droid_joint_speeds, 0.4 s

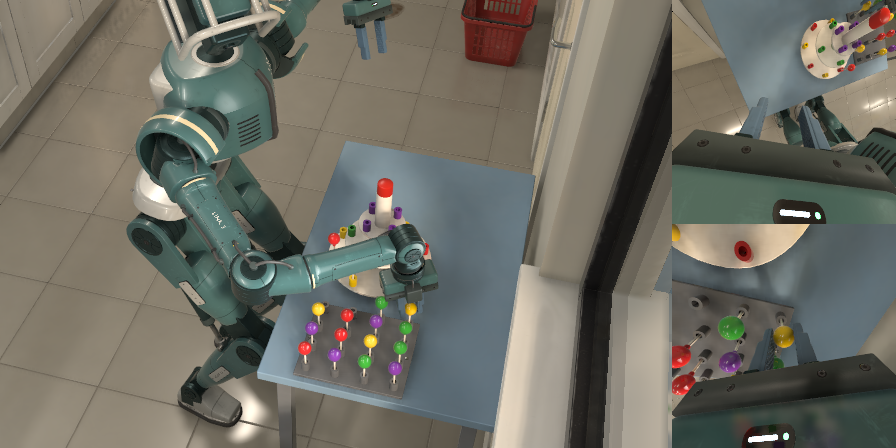R joints 72 38 -74 81 -105 86 -83, 557 -206 79, 10 7 -99, 82 56 12, 26. L joints 115 83 -67 133 -59 96 -144, 294 259 353, 31 -29 -91, -42 -90 15, 44. Torso joints 334. Base. Camera 821 -1385 1577, -24 65 -72, 93 36 2

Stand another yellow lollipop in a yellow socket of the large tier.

[0.09, 0.01, 0.03, 0.04, 0.05, 0.10, 0.01, 1.00, 0.00, 0.00, 0.00, 0.00, 0.00, 0.00, 0.00, 0.60, 0.000, 0.000, 0.000, 0.000]
